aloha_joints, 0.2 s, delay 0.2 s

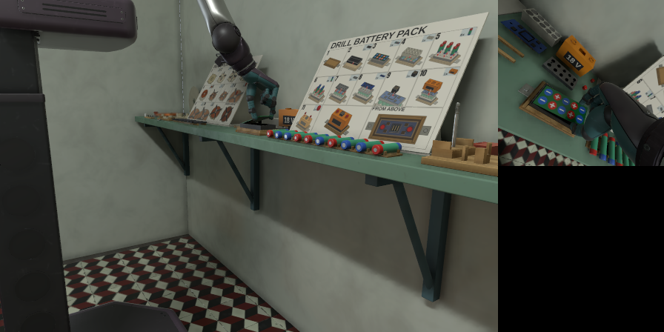R joints -29 63 -32 117 -20 -33 41, 512 -14 855, 0 -10 -100, 100 -1 0, 26, tips 15 19 124, 15 75 125, 6 46 63, -10 43 56, -22 42 51. Torso joints 798. Base. Camera -60 -867 907, 51 84 -19, 85 -52 0
[-0.498, 1.107, -0.563, 2.035, -0.346, -0.579, 0.715, 0.27, 0.015, 0.019, 0.124, 0.015, 0.075, 0.125, 0.006, 0.046, 0.063, -0.010, 0.043, 0.056, -0.022, 0.042, 0.051, 0.798, 0.000, 0.000, 0.000]

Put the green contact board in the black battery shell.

[-0.513, 1.148, -0.574, 2.021, -0.339, -0.598, 0.740, 0.11, 0.016, 0.034, 0.121, 0.017, 0.060, 0.122, 0.006, 0.046, 0.063, -0.010, 0.044, 0.056, -0.021, 0.042, 0.051, 0.797, 0.000, 0.000, 0.000]
